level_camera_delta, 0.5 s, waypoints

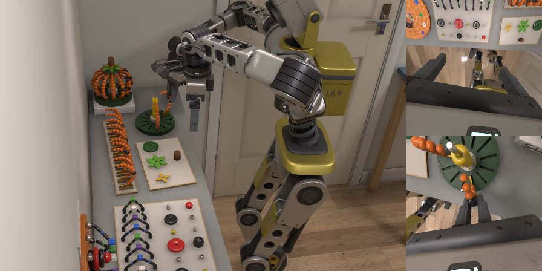R -71 1063 1669, -11 99 -9, -66 0 76, 14. L 13 752 1106, 0 100 0, -2 0 100, 110. Base. Camera 1160, 3 60 80, 100 -5 0

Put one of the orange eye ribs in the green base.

R500517499502500501486 B500500500
